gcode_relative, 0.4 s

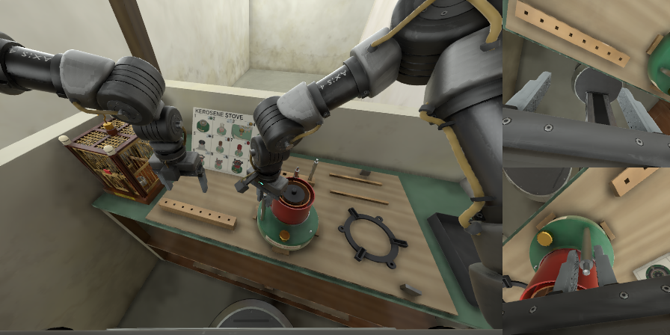R 434 -43 199, -1 0 -100, 64 77 0, 23. L 440 189 260, 0 0 -100, -8 -100 0, 97. Base. Head 0 45. Camera 131 0 651, 70 0 -71, 0 -100 0

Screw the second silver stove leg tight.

T1 G91 G1 X0.4 Y0.3 Z-0.3 A0.0 B0.4 C9.2 S2.5
